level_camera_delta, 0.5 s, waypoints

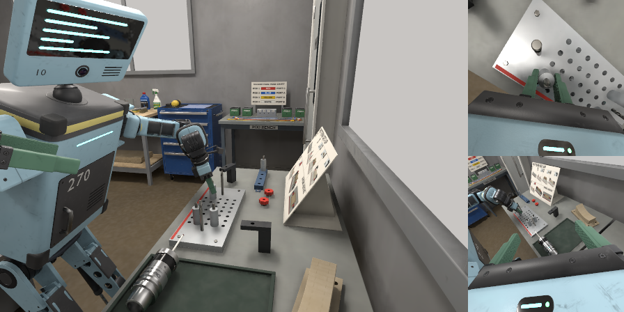R -269 118 367, 63 43 64, 71 -1 -70, 110. L -94 445 932, 30 95 6, 20 0 -98, 29. Base. Camera 508, -1 32 95, 100 2 0

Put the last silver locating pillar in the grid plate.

R500500500 L496487500500500500516
